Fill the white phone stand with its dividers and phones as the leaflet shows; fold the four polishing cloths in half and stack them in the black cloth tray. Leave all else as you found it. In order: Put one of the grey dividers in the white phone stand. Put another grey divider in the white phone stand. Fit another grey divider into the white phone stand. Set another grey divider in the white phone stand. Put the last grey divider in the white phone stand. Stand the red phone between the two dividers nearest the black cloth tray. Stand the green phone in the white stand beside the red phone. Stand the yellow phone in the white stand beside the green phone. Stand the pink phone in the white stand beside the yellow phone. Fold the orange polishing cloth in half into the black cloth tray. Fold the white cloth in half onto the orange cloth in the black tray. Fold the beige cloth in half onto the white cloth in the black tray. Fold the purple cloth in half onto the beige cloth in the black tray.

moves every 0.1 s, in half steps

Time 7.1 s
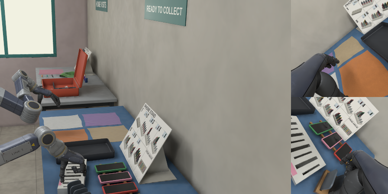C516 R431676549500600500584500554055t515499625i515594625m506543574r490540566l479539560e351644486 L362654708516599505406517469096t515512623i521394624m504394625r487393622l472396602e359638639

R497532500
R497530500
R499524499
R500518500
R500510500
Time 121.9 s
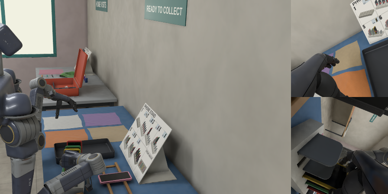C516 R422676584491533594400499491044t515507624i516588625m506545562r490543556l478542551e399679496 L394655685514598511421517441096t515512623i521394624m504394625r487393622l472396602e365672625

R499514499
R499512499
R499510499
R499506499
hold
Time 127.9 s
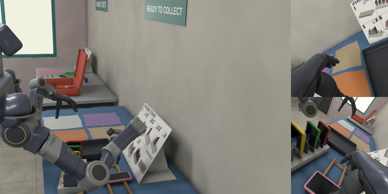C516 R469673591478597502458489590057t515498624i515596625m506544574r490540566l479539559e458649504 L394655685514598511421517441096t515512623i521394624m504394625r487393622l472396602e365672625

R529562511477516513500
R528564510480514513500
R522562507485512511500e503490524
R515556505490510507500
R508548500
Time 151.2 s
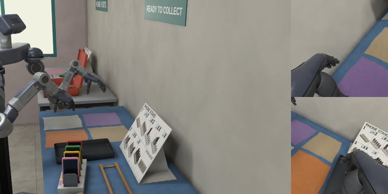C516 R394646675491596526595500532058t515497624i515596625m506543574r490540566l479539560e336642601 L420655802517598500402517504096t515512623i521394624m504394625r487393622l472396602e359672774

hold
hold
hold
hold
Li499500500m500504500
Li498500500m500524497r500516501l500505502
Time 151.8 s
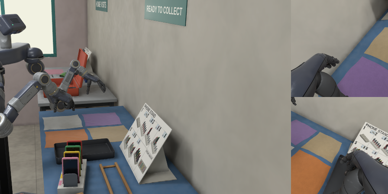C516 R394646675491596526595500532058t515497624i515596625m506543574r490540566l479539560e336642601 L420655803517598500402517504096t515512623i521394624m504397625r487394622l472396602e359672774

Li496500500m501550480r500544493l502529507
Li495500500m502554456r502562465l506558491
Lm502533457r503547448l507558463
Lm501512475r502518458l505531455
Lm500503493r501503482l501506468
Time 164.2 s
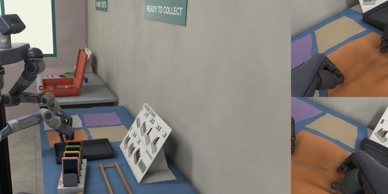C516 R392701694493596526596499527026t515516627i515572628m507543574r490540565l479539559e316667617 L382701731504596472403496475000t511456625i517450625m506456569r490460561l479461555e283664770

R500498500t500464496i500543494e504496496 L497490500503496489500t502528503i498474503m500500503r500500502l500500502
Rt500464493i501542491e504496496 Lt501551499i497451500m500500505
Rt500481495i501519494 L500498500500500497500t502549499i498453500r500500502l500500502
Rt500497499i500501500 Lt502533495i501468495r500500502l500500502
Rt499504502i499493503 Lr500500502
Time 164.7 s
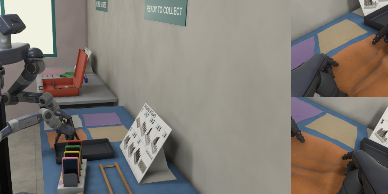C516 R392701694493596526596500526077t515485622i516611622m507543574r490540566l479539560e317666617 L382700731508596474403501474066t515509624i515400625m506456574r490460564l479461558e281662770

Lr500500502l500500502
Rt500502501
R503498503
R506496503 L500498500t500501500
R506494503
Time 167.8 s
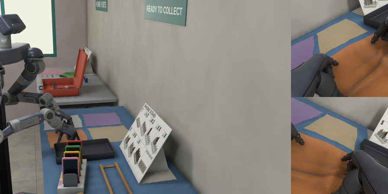C516 R394701695494596527596499526072t515488623i515606623m507543574r490540566l479539560e318666618 L382701731508596474403501474070t515512623i515399625m506456574r490460566l479461560e281662770

R500508500 L500506500
L500504500
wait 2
Li500495498
Li500494498
Li500493498
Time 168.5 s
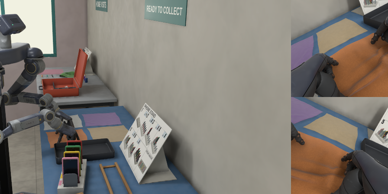C516 R394702694494596527596499527072t515488623i515606623m507543574r490540566l479539560e318666618 L382702731508596473403501474071t515512623i515397625m506456574r490460566l479461560e281662770

Li500496498
Li500499500
hold
Li500499500
hold
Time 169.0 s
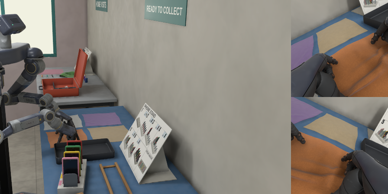C516 R394702694494596527596499527072t515488623i515606623m507543574r490540566l479539560e318666618 L382702731508596473403501474073t515512623i515394624m506456574r490460566l479461560e281662770

Rt500501500
hold
hold
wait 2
Lt500499500
hold
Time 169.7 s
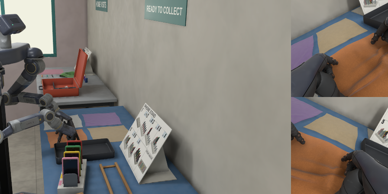C516 R394702694494596527596499527072t515487623i515606623m507543574r490540566l479539560e318666618 L382702731508596473403501474071t515512623i516396624m506456574r490460566l479461560e281662770

hold
Lt499499500
hold
Rt500502500
hold
Lt500499500
Rt500501500 Lt500497500
Rt500502500 Lt501496500
Rt500503500
Rt500503501 Lt501498501
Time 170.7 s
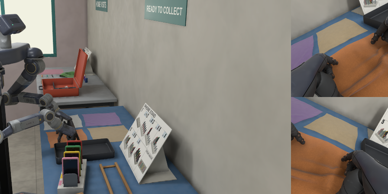C516 R394702695494596527596499526069t515491622i515606623m507543574r490540566l479539560e318667618 L382702731508596474403501474067t516508623i516396624m506456574r490460566l479461560e281662770

Lt500499501
Rt500499501
hold
Rt500498499
hold
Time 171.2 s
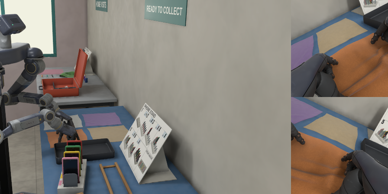C516 R394702695494596527596499527068t515491623i515606623m507543574r490540566l479539560e318666618 L382702731508596473403501474067t515508624i516396624m506456574r490460566l479461560e281662770

hold
R499502499 L499502501
R499504499t500501500 L499504501
R499504501t500502501
Rt500503501
L500504500t500501499
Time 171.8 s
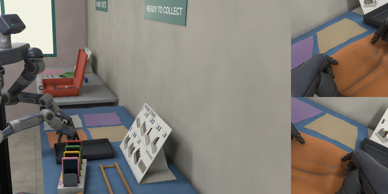C516 R394702694493596527596499526069t516491623i515606623m507543574r490540566l479539560e318666618 L382702731508596473403501474066t516507624i515396624m506456574r490460566l479461560e281662770

hold
hold
Rt499512503i500488502 Lt499488503i499506501
Rt499510502i500483502 Lt499488502i499512501
Rt499509501i500491501 Lt500490502i500512501
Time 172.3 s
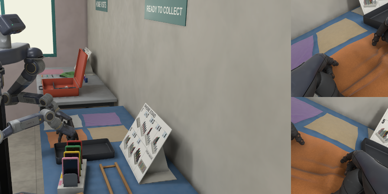C516 R394702694493596527596499527061t515493624i515597625m507543574r490540566l479539560e318666618 L382702731508596473403501474062t515506624i515401626m506456574r490460566l479461560e281662770

Rt500506500i500494500 Li500509500
Rt500506500i500495500 Li500503500
Rt500508501 Lt499494500i500504500
Rt499508501
Rt499508501 Lt499493500
Lt499494501
Lt500480501i501516500m500500498r500499498l500500498
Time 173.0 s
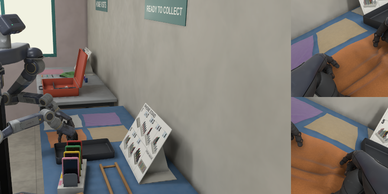C516 R394702694493596527596499527057t516495624i515592625m507543574r490540566l479539560e318666618 L382702731508596473403501474055t516503624i515409625m506456574r490460566l479461560e281662770

Lt501468499i502528498m500500497r500500497
Rt499506501i500496501 Lt501467498i502528497m500500497r500500497l501500497
Rt500519502i501483501m500500498r500500499l500501498 Lm500500497r500500497
Rt501531500i502472498m500500497r500500497l501500497 Lt497505500i498481502m500500502r500500502l500500502
Rt501534499i502470496m500500497l501500497 Lt497519500i498473502r500500502l500500502
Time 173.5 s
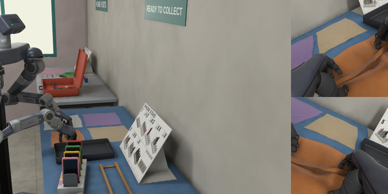C516 R393701694493596527596499527037t517505625i516571625m507543572r491540564l479539557e318666618 L382701731508596473403501474025t517481624i516426625m506457572r490460564l479461558e281662770

Rt500530497i501479496m500500497r500500497l501501497 Lt496523500m500500504
Rt499521497i500494499m500500497r500500497l501500498 Lt496522499i500489500r500500502l500500501
Rm500500497l500500498 Lt496518498i500497500m500500501
Rt498507499i499502501m500500497r499500497l500500498 Lt496515498
R500500500500500500500t498508499i499500501m500500497l500500498 L500500500500500500500t496511498
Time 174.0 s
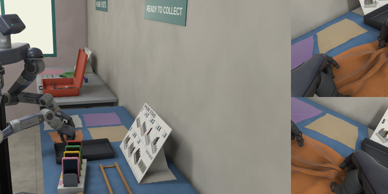C516 R393701695493596527596500527015t518522624i516561623m507544567r490540559l479540554e318666618 L382702731508596473403501474054t515502624i515410625m506457574r490460566l479461559e281662770

Rm500500497r500501497l500501498 Lt497507499
Rt499506499i500497500m500500497r500501498l500501498 Lt499499500
Rt499505500i500496500m500501498 Lt502491501
Rm500501498r500501499l500501499 Lt502490501
Rt500500501i500501501m500501500r500502499
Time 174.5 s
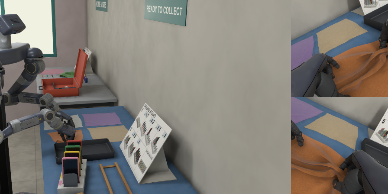C516 R394701695493596527596500527005t515530623i516558624m507544563r490541557l478541551e318666618 L383701731508596473403501474050t514498624i515410625m506457574r490460566l479461559e281662770

Rt500500501i500500501m500500502r500501501l500500501
Rt500501500m500500503r500500502l500499502
Rm499499504r500499503l501499503 Lt501498501
Ri500499500m499499504r500499503l501499503
Rr500499503
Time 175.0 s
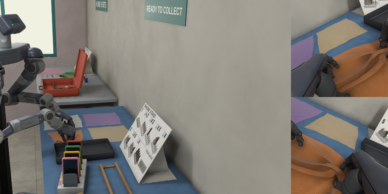C516 R394701695493596527596500527005t515531624i516558625m506543568r490541560l479540555e318666618 L383701731508596473403501474048t515497625i515410625m506457574r490460566l479461559e281662770

Rt500500501m500500503r500500503l500500502
Ri499500500l500500502 Lt500498500
Rm500500503r500500502
Rl500499502
Ri500499500
Rr500500501 Lt500501500i500498500
Rt499494501i499506502m500500501 Lt500510500i500490500
R500504500t499477502i498526503m500500502r500499502l500500501 L500502500t501518498i500485499
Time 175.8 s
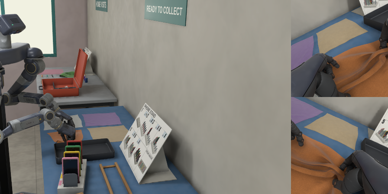C516 R394701695493596527596500527005t515531624i516559626m506543572r491541564l478539558e318666618 L383701731508596473403501474052t515499625i515406626m506457574r490460566l479461559e281662770

R499506501t500465500i498542499 L500504500t501519496i500488498
Rt500461498i499544497 Lt500514495
R501510499t500468494i501542492 Lt499502499
R503508500t500485497i502528491l501500501 L501502501t499497501
Rt499493497i502516493 Lt500495502
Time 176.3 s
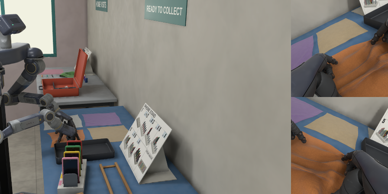C516 R394702695493596527596500527077t516486622i516612621m506543574r491540566l479539559e318666618 L383702731508596473403501474075t515515622i515394624m506457574r490460566l479461559e281662770

Rt499498499i500501500
Ri499491504
Rt500502501i499489505 Lt500498501
Ri500493503
Rt500503501i500498501
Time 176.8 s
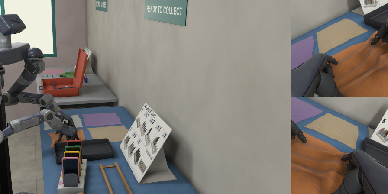C516 R394702695493596527596500527075t515485622i515607623m506543574r491540566l479539560e318666618 L383702731508596473403501474073t515513623i515394624m506457574r490460566l479461559e281662770

Rt500503502i500498501
Rt500504502
Lt500498500
Rt500504501
Ri500498501
Ri499498501
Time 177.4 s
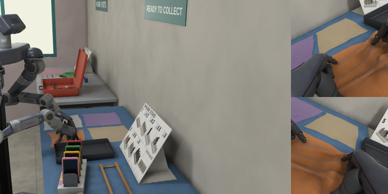C516 R393702695493596527596500527071t516488623i515606624m506543574r491540566l479539560e318666618 L383702731508596473403501474071t515511623i515394624m506457574r490460566l479461559e281662770

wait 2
Rt499502500
hold
Rt499501499 Lt499499499
R500502500t499498499 L500502500t499498500
Rt499496498 Lt499497500
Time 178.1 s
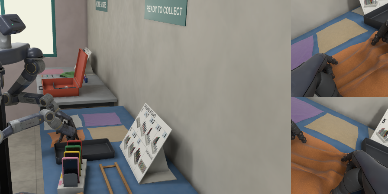C516 R394702695493596527596500527071t515488622i515605624m506543574r491540566l479539560e318666618 L383702731508596473403501474071t515511622i515394624m506457574r490460566l479461559e281662770

Lt500496501
Rt499498500
Rt500500502
Rt501502502i500499500
Lt500497501
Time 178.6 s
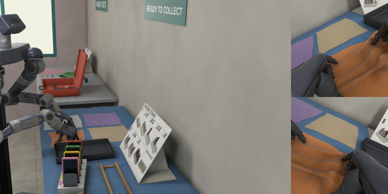C516 R394702695493596527596499527074t514485622i515606624m506543574r491540566l479539560e318666618 L383702731508596473403501474070t515510622i515394624m506457574r490460566l479461559e282662770

Rt501504501
Rt501504501
Rt501504502
Rt501504501 Lt500498500
Ri500498500
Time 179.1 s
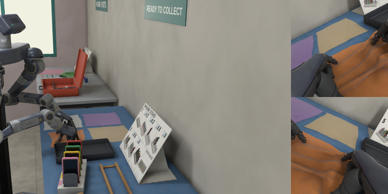C516 R394702694493596527596500527072t515487622i515606623m506543574r491540566l479539560e318666618 L383702731508596473403501474070t515510623i515394624m506457574r490460566l479461559e282663770

Rt500504501i500497501
Rt500504501i500495501 Lt500497501
Rt500502500i500494502
R499502501t499499499i500493502
Rt499495498i500493502
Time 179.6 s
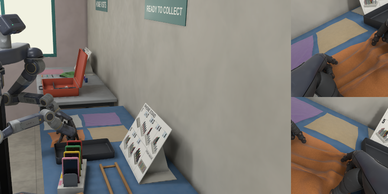C516 R394702695493596527596499527069t516488622i515603624m506543574r491540566l479539560e318666618 L383702731508596473403501474069t515509623i515394624m506457574r490460566l479461559e282663770

Rt499496499i500492502 Lt500498500
Rt500499501i500491502
Rt500502502i500490502
Ri500490502
Rt500502501i500491502
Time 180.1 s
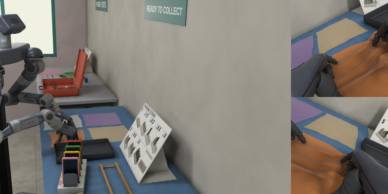C516 R394702695493596527596499527069t515486622i515598625m506543574r491540566l479539560e318667618 L383702731508596473403501474069t516509623i515394624m506457574r490460566l479461559e282663770

Rt500503501
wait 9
Rt499502501
hold
hold
hold
hold
hold
hold
hold
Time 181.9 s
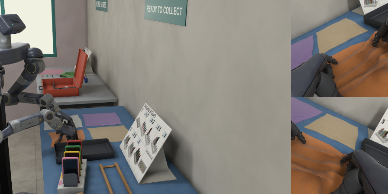C516 R394702695493596527596499527067t515488623i515598626m506543574r491540566l479539560e318667618 L383702731508596473403501474069t516509623i515394624m506457574r490460566l479461559e282663770

R497502500500500497500t499501500 L500500500502500496500
R497502500500500494500 L499498499502500493500
R497500500502500493500 L497496500502500490500
R497498500503500492500 L499496499503500489500
R497498500502500490500i500509498 L499498499503500489500
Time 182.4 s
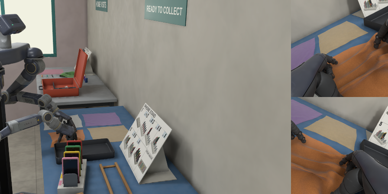C516 R394701694498596529596494526064t515488623i515591627m506543574r491540566l479539560e315667617 L383701731514596475404507474069t516509623i515394624m506457574r490460566l479461559e279660770

R497498500502500490500i500513497 L500498500503500489500
R499498501503500489500i500512497 L500498500503500492500
R499500501502502490500 L500500500502500493500
hold
L500502500
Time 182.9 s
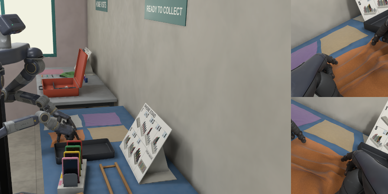C516 R393700694505595530596487525071t515487623i515605624m506543574r491540566l479539560e311667617 L382700731519595476404513474069t516509623i515394624m506457574r490460566l479461559e276658770

R501504501501500499500 Lt499499500
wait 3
L501504501
R500506500
Rt500503501
hold
Rt500503501
Rt500504501
hold
R501506501t500504501
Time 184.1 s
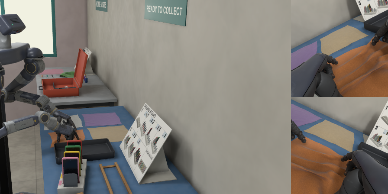C516 R393700694505595530596487526071t515488623i515605623m506543574r491540566l479539560e311667617 L383700731519595476404513474069t516509622i515394624m506457574r490460566l479461559e276658770

Rt500505501
hold
hold
Rt500506501
Rt500506501
Rt500505501
Rt500504500
hold
hold
Rt500505501
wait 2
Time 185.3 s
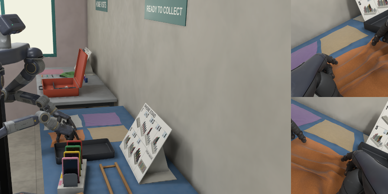C516 R393700694504595530596488526071t515488622i515605623m506543574r491540566l479539560e311667617 L383700731519595476404513474069t516509622i515394624m506457574r490460566l479461559e276658770

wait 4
Lt498498500
hold
hold
R497506500 L497506500
R492506497 L493504498
R487506495 L489506497
R485508495t499502501 L487506498
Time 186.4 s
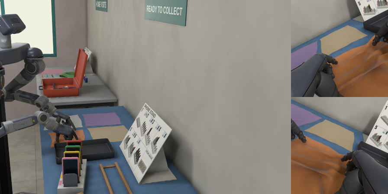C516 R391700694505595530596487525064t516495624i515605623m506543574r491540566l479539560e309666616 L381700730520595476404513474065t515505623i515394624m506457574r490460566l479461559e275656770

R482508495 L485506498501500499500t499502500
R482508495 L483506496t499504500
R480510493 L482506495
R480510493 L480508496t499507499
R480510493t499490498 L480508496
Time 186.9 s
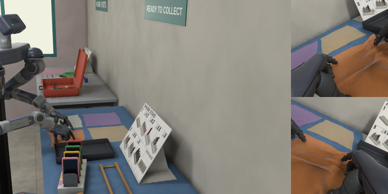C516 R387700692505595530596487525055t517504625i515605623m506543574r491540566l479539560e306665613 L378700730520595477404514474059t516500624i515394624m506457574r490460566l479461559e272653770

R479510492 L480508496
R479510492 L482508495t499508499
R480510493 L482508495
R481510491 L482508495
R481510491 L483508496
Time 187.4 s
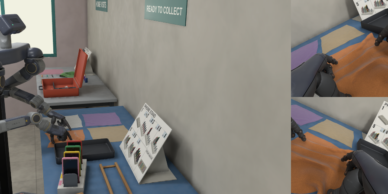C516 R383700690505595530596486525054t519505625i515605623m506543574r491540566l479539560e302662611 L374700729520595477404514474059t517499625i515394624m506457574r490460566l479461559e268649770

R482510492 L483508496t499509498
R483510494 L483508496
hold
Rt496488498
hold
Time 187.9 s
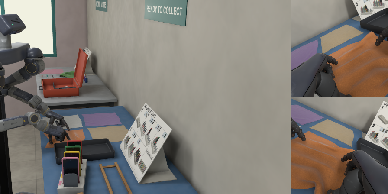C516 R381700690505595530596487525056t518503625i515605623m506543574r491540566l479539560e300661609 L372700728520595476404514474060t517500624i515394624m506457574r490460566l479461559e267646770

Lt497508499
Rt496491499
hold
hold
hold
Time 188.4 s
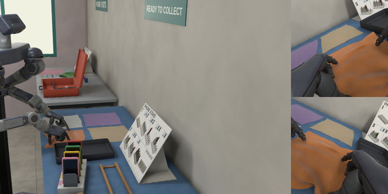C516 R381700689505595530596487525061t516498624i515605623m506543574r491540566l479539560e300661609 L372700728520595476404514474061t517501624i515394624m506457574r490460566l479461559e267646770

hold
R499510499
hold
Rt498497499
hold
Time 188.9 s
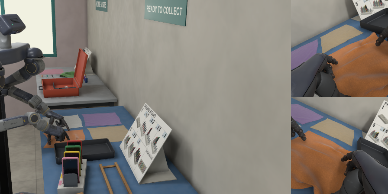C516 R380700689505595530596487526063t516495624i515605623m506543574r491540566l479539560e300661609 L372700728520595476404514474062t517502624i515394624m506457574r490460566l479461559e267646770

hold
Lt497505498
hold
hold
hold
Rt499498500 Lt498505499
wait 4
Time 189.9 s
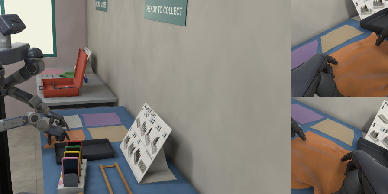C516 R380700689505595530596487526063t516496624i515605623m506543574r491540566l479539560e300661609 L372700728520595476404514474063t517503623i515394624m506457574r490460566l479461559e267646770

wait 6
Lt499505499
hold
hold
R500500500 L499498501
R500494500 L499492501
R510488502 L507488502t499503500
R520488507500498497500t500495500 L514488503t499504501
R525492510t500494500 L522490504500498500500t499504501
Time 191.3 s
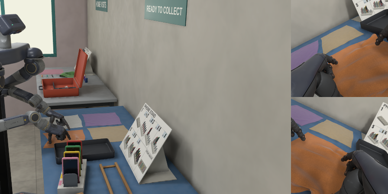C516 R382698690505595530596486526067t515492623i515605623m506543574r491540566l479539560e302661609 L373698728520595477404514474069t515510623i515394624m506457574r490460566l479461559e267647770

R528496510500498500500 L527496505500496500500
R531498510 L528498504
R531498510501498499500 L528498504500498500500
R531498510 L527498505500498500500
R529500508500498500500 L525498504500498500500
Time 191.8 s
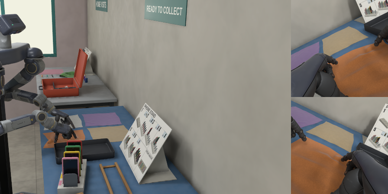C516 R391697692505595530595486528071t515488623i515605623m506543574r491540566l479539560e310664613 L381697730521595477405514472072t515512623i515394624m506457574r490460566l479461559e273655768

R525502510500498500500 L521504505500498500500
R521504508 L517510504
R513510505 L510512502
R506514500499498499500 L501512501
R500514500 L499512501
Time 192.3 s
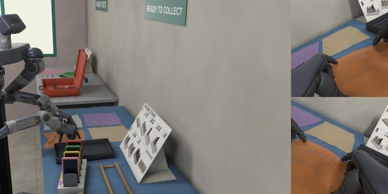C516 R396699694505595530595486529071t515488623i515605623m506543574r491540566l479539560e314665615 L384699730521595478405514471072t515512623i515394624m506457574r490460566l479461559e277659767

R500510500500500500500 L500508500
R500508500 L500504500
hold
hold
hold
